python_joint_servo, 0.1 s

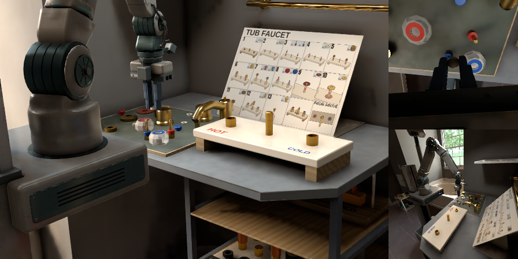R joints -21 27 1 122 0 31 10, 447 156 107, 0 1 -100, 20 -98 -1, 17. Torso joints 567. Base. Camera -557 -961 496, 69 66 -30, 68 -73 -4
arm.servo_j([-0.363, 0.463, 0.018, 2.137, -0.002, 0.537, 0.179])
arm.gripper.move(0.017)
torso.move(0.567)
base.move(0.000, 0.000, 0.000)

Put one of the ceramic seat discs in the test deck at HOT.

arm.servo_j([-0.249, 0.440, 0.000, 2.103, 0.012, 0.594, 0.098])
arm.gripper.move(0.000)
